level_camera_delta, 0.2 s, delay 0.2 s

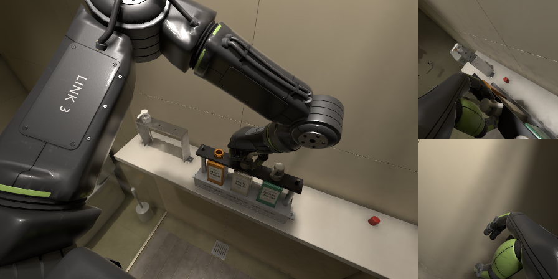R 324 -155 223, 6 96 26, 25 -26 93, 52, tips 15 13 124, 24 81 126, 6 80 125, -10 40 66, -21 39 59. L 95 369 307, -1 100 1, 70 1 -71, 23, tips 15 -28 124, 24 -67 125, 6 -65 124, -10 -40 62, -21 -39 56. Base. Head 25 44. Camera 536, 0 69 72, 100 0 0

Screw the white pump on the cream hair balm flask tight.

R499500500500500500501t500500500m500500500l499500500 L498501503499588500485t502487497i499507498m500505498r500500496l500499498 B500500500 E499500
